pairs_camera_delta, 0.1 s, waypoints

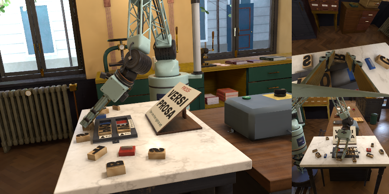R -251 98 1052, -65 70 29, 17 -24 96, 50. Base. Camera 356, -8 -97 -23

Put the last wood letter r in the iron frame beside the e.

position x=+1 y=-27 z=-7 rotation rx=+0.0 ry=+0.0 rz=-0.1 grip=-5 | base forward=+0 left=+0 turn_left=+0.0
